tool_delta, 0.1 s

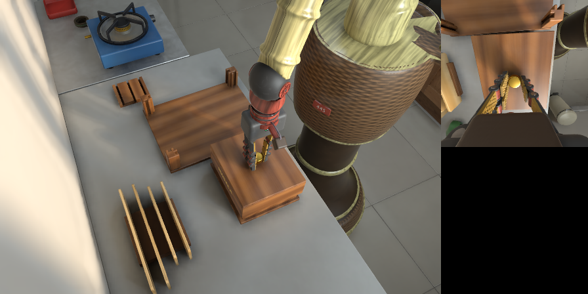R 97 786 525, 0 100 0, 92 0 40, 28. Base. Camera 917, 0 82 58, 100 0 0

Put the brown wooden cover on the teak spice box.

R500500505500500500491 B500500500
